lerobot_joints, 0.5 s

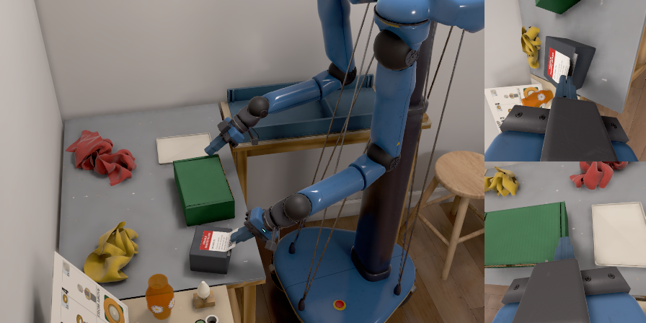R joints -5 -22 108 -6 -34 8, 469 -192 98, 79 1 -61, 2 -100 0, 0. L joints 16 -10 100 38 -56 -144, 512 221 100, 68 -34 -65, -58 29 -76, 0. Torso joints 738. Base. Camera 900 1428 1446, -25 -73 -64, -95 32 0
{"right_j1.pos": -5.3, "right_j2.pos": -21.8, "right_j3.pos": 108.1, "right_j4.pos": -6.0, "right_j5.pos": -34.1, "right_j6.pos": 7.9, "right_grip.pos": 0, "left_j1.pos": 16.2, "left_j2.pos": -9.9, "left_j3.pos": 100.5, "left_j4.pos": 38.4, "left_j5.pos": -56.5, "left_j6.pos": -144.4, "left_grip.pos": 0, "t1.pos": 737.6, "forward.pos": 0.0, "left.pos": 0.0, "turn_left.pos": 0.0}

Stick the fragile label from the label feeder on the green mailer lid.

{"right_j1.pos": -5.4, "right_j2.pos": -21.8, "right_j3.pos": 107.7, "right_j4.pos": -6.1, "right_j5.pos": -34.3, "right_j6.pos": 8.0, "right_grip.pos": 0, "left_j1.pos": 17.5, "left_j2.pos": -11.2, "left_j3.pos": 107.8, "left_j4.pos": 37.0, "left_j5.pos": -61.9, "left_j6.pos": -141.4, "left_grip.pos": 0, "t1.pos": 737.3, "forward.pos": 0.1, "left.pos": 0.0, "turn_left.pos": 0.0}
